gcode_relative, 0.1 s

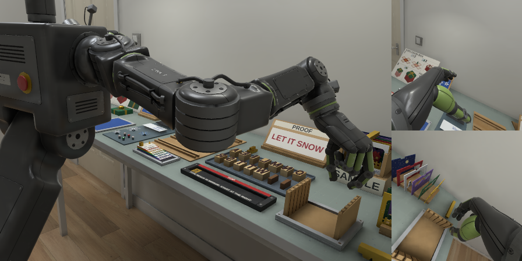R 189 -696 962, -1 1 -100, -25 -97 -1, 22, tips 14 28 125, 24 66 126, 7 66 125, -10 41 66, -22 40 59. L 494 150 1175, 51 -69 -51, -86 -43 -26, 96, tips 15 12 123, 21 -106 124, 4 -106 125, -13 -107 122, -28 -104 102. Base. Camera -461 -714 1229, 83 48 -30, 51 -86 4

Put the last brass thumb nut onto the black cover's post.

T1 G91 G1 X-14.1 Y-19.3 Z-0.2 A-0.1 B-0.2 C-1.5 S22.0
